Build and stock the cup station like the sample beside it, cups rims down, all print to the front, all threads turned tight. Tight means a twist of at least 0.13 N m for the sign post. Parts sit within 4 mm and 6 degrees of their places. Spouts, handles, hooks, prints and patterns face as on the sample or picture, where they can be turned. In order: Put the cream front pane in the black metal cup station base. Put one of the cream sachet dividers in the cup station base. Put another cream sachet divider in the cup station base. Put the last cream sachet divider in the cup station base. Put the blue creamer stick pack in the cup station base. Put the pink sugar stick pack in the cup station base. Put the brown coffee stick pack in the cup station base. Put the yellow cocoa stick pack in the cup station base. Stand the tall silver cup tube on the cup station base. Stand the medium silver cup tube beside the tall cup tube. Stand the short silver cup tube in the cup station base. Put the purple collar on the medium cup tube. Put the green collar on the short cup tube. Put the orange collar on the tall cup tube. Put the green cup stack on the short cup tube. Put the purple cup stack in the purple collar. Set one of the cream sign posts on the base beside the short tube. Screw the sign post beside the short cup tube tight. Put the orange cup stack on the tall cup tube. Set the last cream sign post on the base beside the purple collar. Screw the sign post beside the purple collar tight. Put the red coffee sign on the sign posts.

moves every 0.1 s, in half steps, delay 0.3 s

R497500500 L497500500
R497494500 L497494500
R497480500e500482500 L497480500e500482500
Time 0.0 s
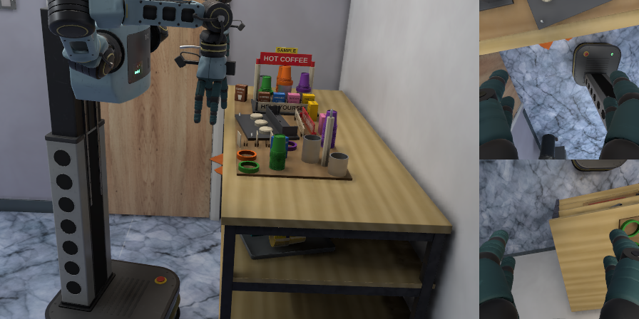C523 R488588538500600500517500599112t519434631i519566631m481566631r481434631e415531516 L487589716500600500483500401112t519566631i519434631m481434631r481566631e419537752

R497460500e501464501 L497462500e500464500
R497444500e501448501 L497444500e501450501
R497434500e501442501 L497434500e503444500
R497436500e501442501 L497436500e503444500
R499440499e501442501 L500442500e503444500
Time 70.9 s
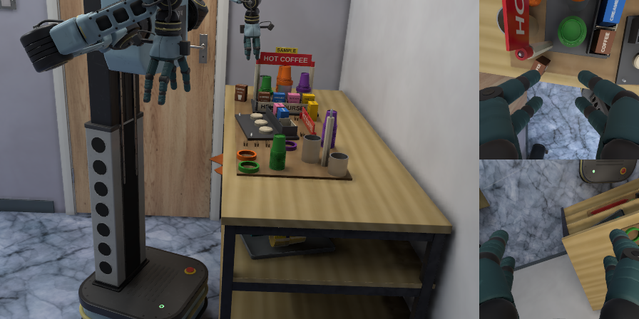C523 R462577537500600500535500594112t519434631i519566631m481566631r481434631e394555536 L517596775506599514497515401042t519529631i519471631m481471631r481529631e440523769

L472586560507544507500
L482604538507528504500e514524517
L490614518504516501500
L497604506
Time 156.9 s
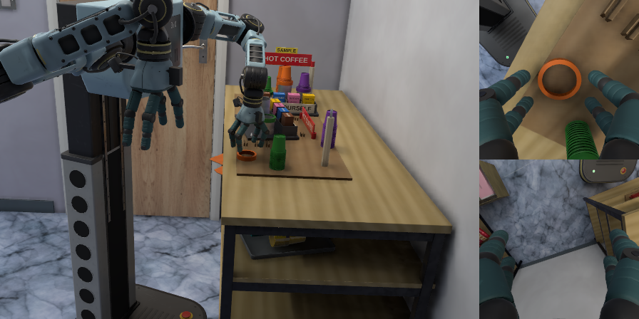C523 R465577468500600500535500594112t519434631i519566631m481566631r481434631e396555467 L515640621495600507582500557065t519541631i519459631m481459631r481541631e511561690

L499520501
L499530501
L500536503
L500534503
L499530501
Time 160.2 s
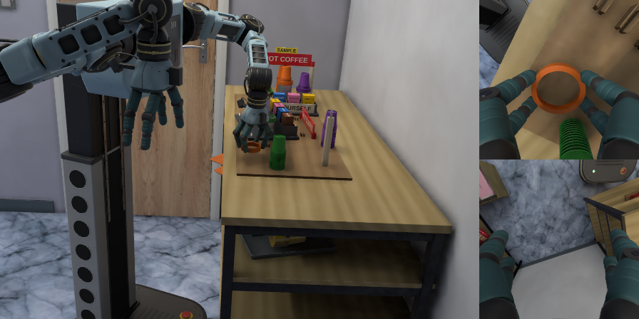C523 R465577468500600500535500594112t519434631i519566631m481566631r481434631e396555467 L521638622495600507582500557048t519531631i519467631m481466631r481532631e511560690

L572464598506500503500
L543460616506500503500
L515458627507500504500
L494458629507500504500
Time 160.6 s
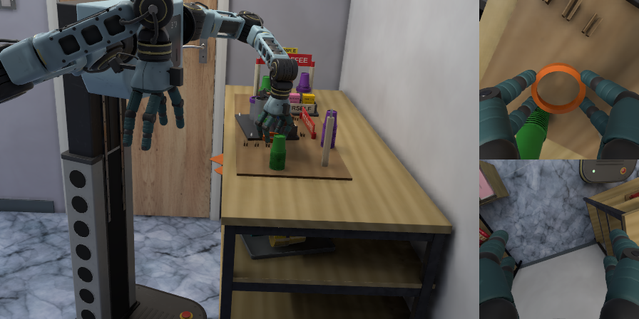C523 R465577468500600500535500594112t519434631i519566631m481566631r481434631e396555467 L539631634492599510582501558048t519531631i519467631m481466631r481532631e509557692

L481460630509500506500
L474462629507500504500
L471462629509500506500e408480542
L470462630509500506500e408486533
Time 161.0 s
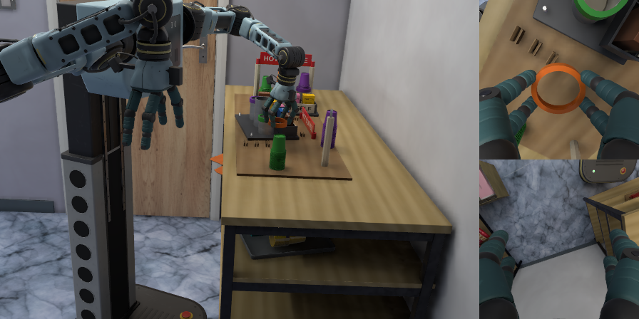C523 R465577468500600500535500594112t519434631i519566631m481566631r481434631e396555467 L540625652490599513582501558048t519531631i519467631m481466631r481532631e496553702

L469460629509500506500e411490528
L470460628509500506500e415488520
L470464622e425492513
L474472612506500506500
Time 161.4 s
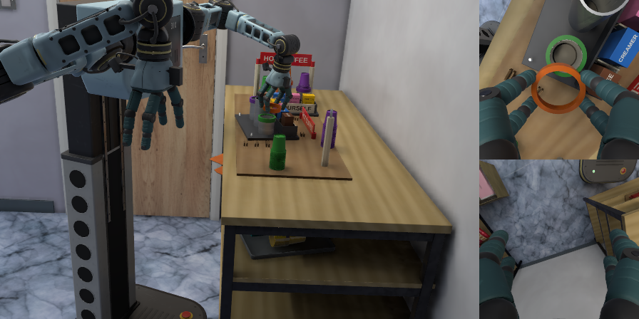C523 R465577468500600500535500594112t519434631i519566631m481566631r481434631e396555467 L535618677487598517582501558048t519531631i519467631m481466631r481532631e481550708

L479488586
L485502558506500503500
L492508531
hold
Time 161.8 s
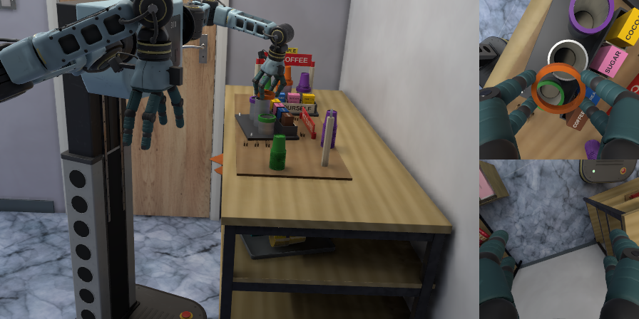C523 R465577468500600500535500594112t519434631i519566631m481566631r481434631e396555467 L531614694485597519582502558048t519531631i519467631m481466631r481532631e470548710

hold
hold
hold
L497506500
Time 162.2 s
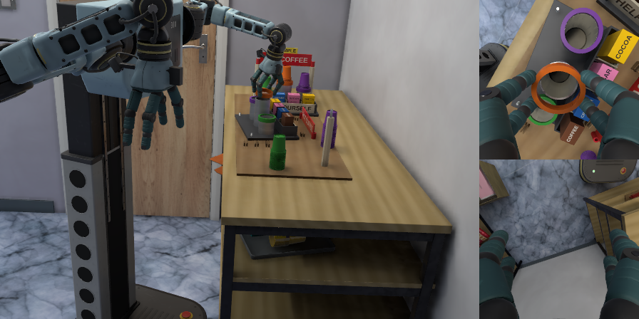C523 R465577468500600500535500594112t519434631i519566631m481566631r481434631e396555467 L531615697484597521582501558048t519531631i519467631m481466631r481532631e468548710

L497514500
L499520501
L499522501
L496516504
L493508504497500497500
L492504506493500493500
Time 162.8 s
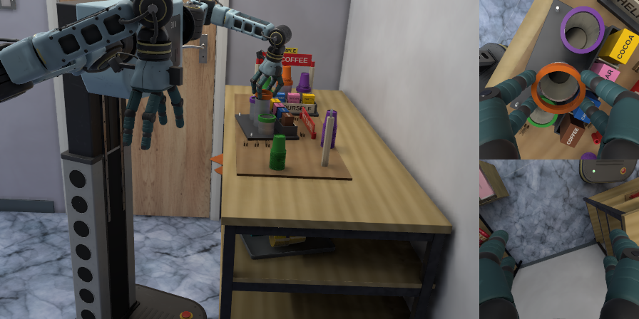C523 R465577468500600500535500594112t519434631i519566631m481566631r481434631e396555467 L531618697484597521582501558048t519531631i519467631m481466631r481532631e469548710

L492502506487500490500
L493504507481500485500
L493506507479500482500
L496512504483500486500
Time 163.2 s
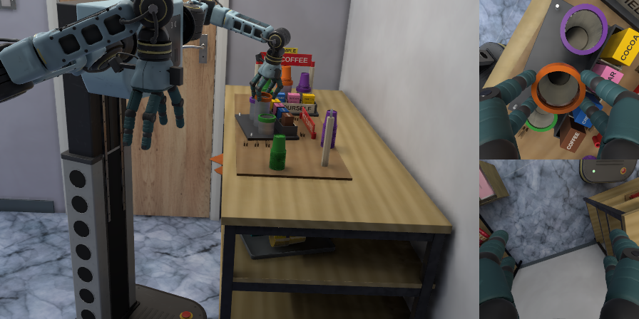C523 R465577468500600500535500594112t519434631i519566631m481566631r481434631e396555467 L530619697486597519582501558048t519531631i519467631m481466631r481532631e466547710

L497514500
L499512499
hold
hold
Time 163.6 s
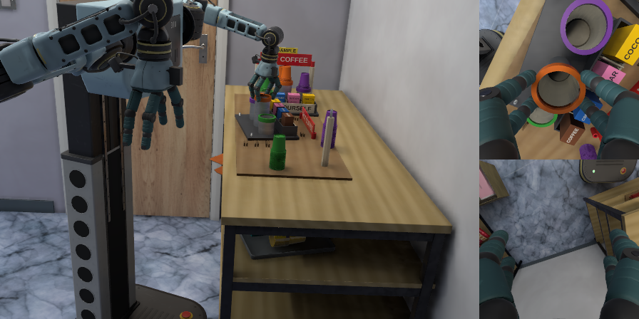C523 R465577468500600500535500594112t519434631i519566631m481566631r481434631e396555467 L530621698494599508582500558048t519531631i519467631m481466631r481532631e461547710

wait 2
Lt500496499i500507499m500507499r500493499
Lt500501500i500501500m500501500r500501500
Lt500502500i500498500m500498500r500502500
Lt500504500i500496500m500496500r500504500
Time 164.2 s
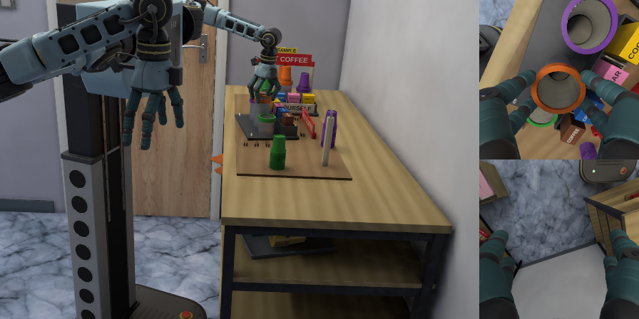C523 R465577468500600500535500594112t519434631i519566631m481566631r481434631e396555467 L530622698495600507582500558051t519533631i519466631m481465631r481534631e460547710

Lt500508500i500492500m500492500r500507500
Lt500508500i500492500m500492500r500507500
L499500501t500505500i500496500m500497500r500505500
Lr500502500
L499490499i500501500
L500474494
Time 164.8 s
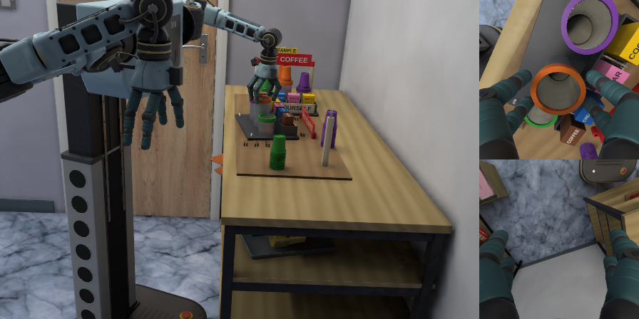C523 R465577468500600500535500594112t519434631i519566631m481566631r481434631e396555467 L530622698495600507582500558065t519540631i519459631m481458631r481540631e461547710

L501458476499500499500e494506500
L504446445e506506500
L508452409497500497500e521508501
L510468381e542508502
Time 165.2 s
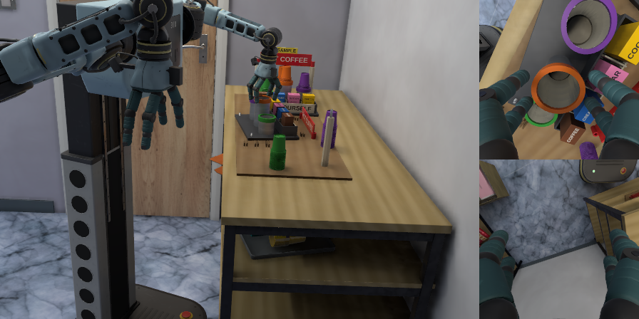C523 R465577468500600500535500594112t519434631i519566631m481566631r481434631e396555467 L530619697495600507582500558066t519541631i519459631m481459631r481541631e460547710

L512486366496500499500
L512496360
L513502358496500499500
L512502357
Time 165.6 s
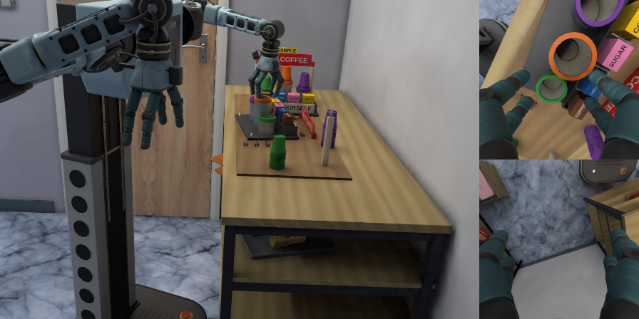C523 R465577468500600500535500594112t519434631i519566631m481566631r481434631e396555467 L531613683496600507582499558066t519541631i519459631m481459631r481541631e466549710

L512504354494500497500
L512504354494500497500
L512504354494500497500
L512502354494500497500
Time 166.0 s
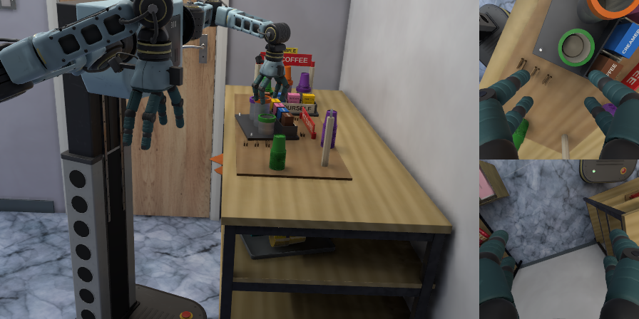C523 R465577468500600500535500594112t519434631i519566631m481566631r481434631e396554467 L534613656497600505582500558066t519541631i519459631m481459631r481541631e482550708

L512504354494500497500
L510504356494500497500e614510418
L512504360494500497500
L512504366
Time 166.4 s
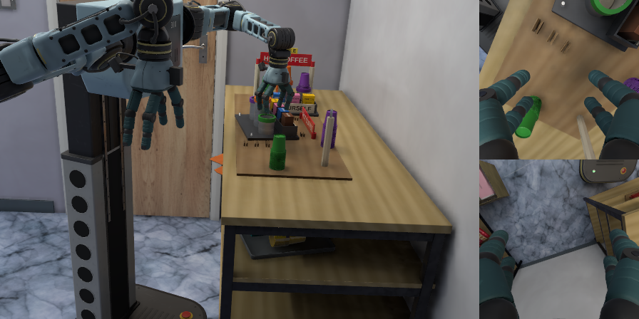C523 R465577468500600500535500594112t519434631i519566631m481566631r481434631e396555467 L536613632498600503582499558066t519541631i519459631m481459631r481541631e502552698

L509510388496500499500
L505520418496500499500
L502522452
hold
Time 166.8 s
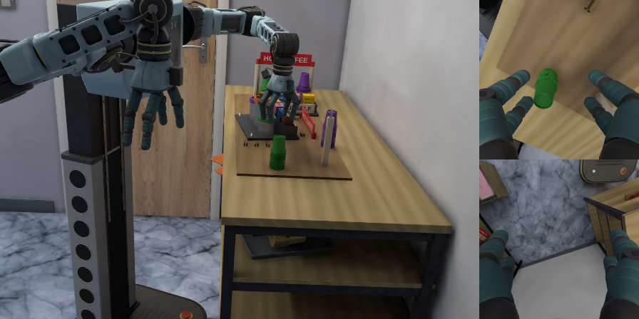C523 R465577468500600500535500594112t519434631i519566631m481566631r481434631e396555467 L537614612499600502582500558066t519541631i519459631m481459631r481541631e518553683

hold
hold
hold
hold
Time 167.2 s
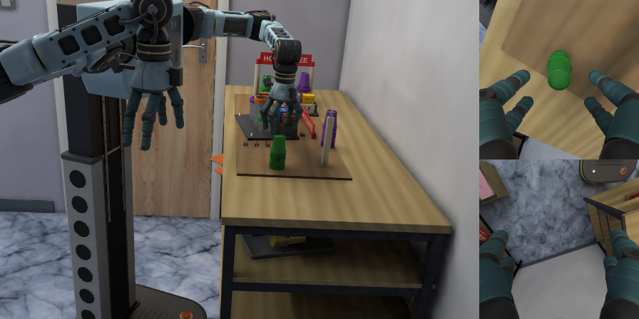C523 R465577468500600500535500594112t519434631i519566631m481566631r481434631e396555467 L538617604499600501582500558066t519541631i519459631m481459631r481541631e521555678

hold
hold
L499500504
hold
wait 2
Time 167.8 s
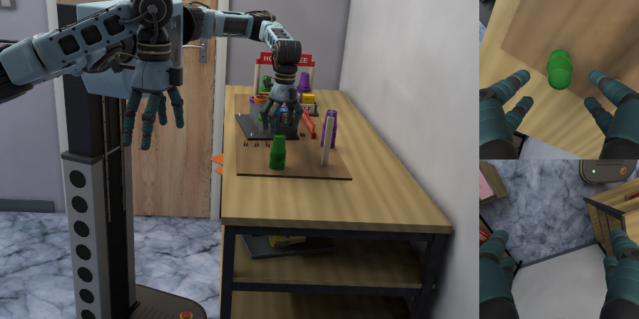C523 R465577468500600500535500594112t519434631i519566631m481566631r481434631e396555467 L538617604500600500582500558066t519541631i519459631m481459631r481541631e521555678

hold
L499514501t500488500i500512500m500512500r500488500
L500530500
L499542501t500489500i500512500m500512500r500488500
L499548501t500497499i500505499m500505499r500495499
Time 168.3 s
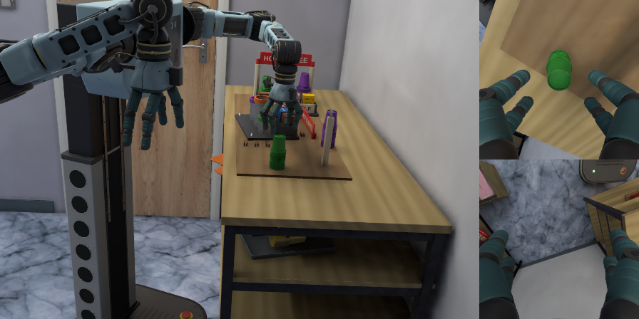C523 R465577468500600500535500594112t519434631i519566631m481566631r481434631e396555467 L538618604500600500582500558061t519539631i519461631m481461631r481539631e521555678

L499550501499500499500t500497500i500503500m500503500r500497500
L499550501t500497500i500505499m500505499r500495499
L499546501t500501500i500501500m500501500r500500501
L499540501t500497499i500506499m500506499r500494499
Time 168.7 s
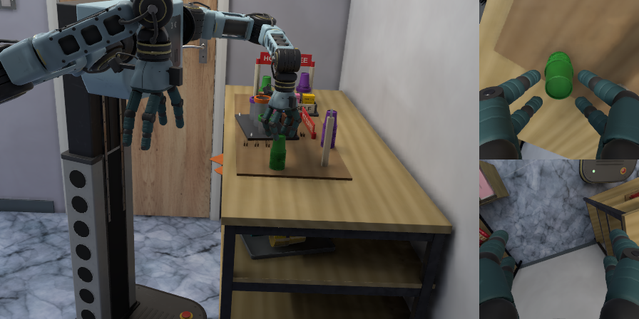C523 R465577468500600500535500594112t519434631i519566631m481566631r481434631e396555467 L538625604499600500582500558041t519529631i519472631m481471631r481528631e521558678

L499526501t499500500i500499500m500499500r500501500
L497514503r500501500
Lt500501501
hold
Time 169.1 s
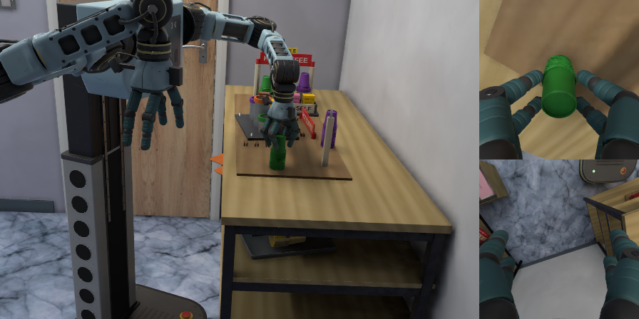C523 R465577468500600500535500594112t519434631i519566631m481566631r481434631e396555467 L538632604500600500582500558035t519526630i519475630m481475630r481525631e521560677

hold
Lt500495500i500504500m500504500r500495500
hold
Lt500495500
Lt500495500i500504500m500504500r500495500
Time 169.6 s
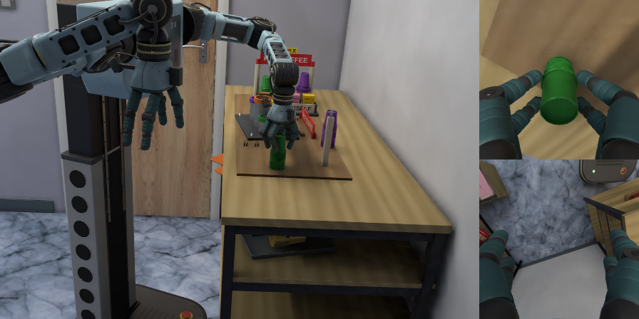C523 R465577468500600500535500594112t519434631i519566631m481566631r481434631e396555467 L538633604500600500582500558034t519525631i519475631m481475631r481525631e521561677

Lt500495500i500504500m500504500r500496500
Lt500495500r500496500
Lt500499500i500500501m500500501r500499500
Lt500497499i500505499m500505499r500495499
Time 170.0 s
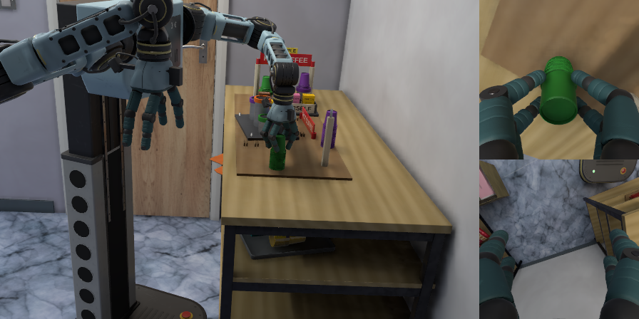C523 R465577468500600500535500594112t519434631i519566631m481566631r481434631e396555467 L538633604500600500582500558025t519520631i519478631m481478631r481520631e521561677

Lt500494498i500511497m500511497r500490497
Lt500492496i500513495m500513495r500487495
Lt500492497i500512496m500512496
Lr500489496
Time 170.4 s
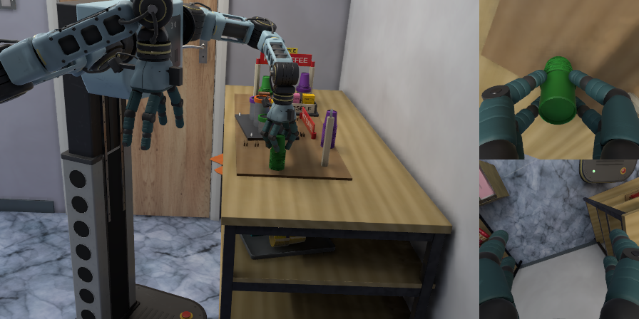C523 R465577468500600500535500594112t519434631i519566631m481566631r481434631e396555467 L538633604500600500582500558021t519518631i519480631m481480631r481518631e521561677

hold
Lt499494498
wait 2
L500482503
L499466507e499480507
L497442528
